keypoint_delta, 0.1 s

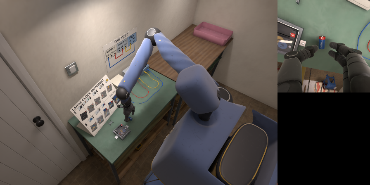R -80 1170 756, 5 98 17, 31 -18 93, 34, tips 0 -29 176, 15 27 178, -15 27 178. Base. Camera 1233, 0 76 65, 100 1 0

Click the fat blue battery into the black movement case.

R500502500499501497502499505t500500500i500500500m500500500 B500500500
